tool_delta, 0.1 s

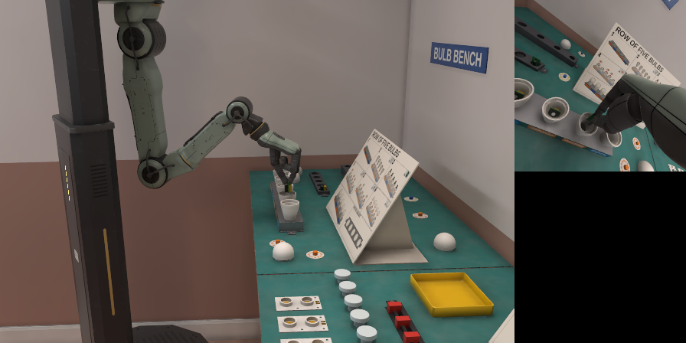R 86 465 1528, 8 100 -1, 99 -8 -9, 0, tips 20 49 148, 22 64 150, 8 54 76, -13 52 68. Base. Camera 593, 0 28 96, 100 2 0

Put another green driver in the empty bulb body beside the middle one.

R500498514501500500501t501508497i502492497m500500500r500500500 B500500500
